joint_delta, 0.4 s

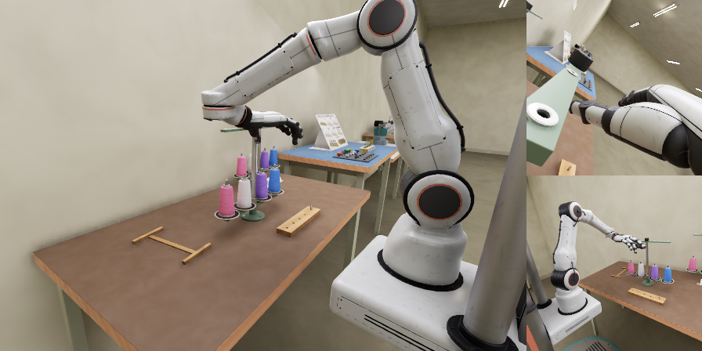R joints -19 16 102 -100 122 83, 550 -76 295, -5 -50 -86, -6 -86 50, 75, tips 109 85 147, 35 173 165, 8 190 167, -21 133 171, -50 137 145. Torso joints 438. Base. Camera -11 640 458, 62 -73 -27, -76 -65 3

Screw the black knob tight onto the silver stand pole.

R500500500499500501561t416399529i499476512m501459511r508422427l520417443 B500500500
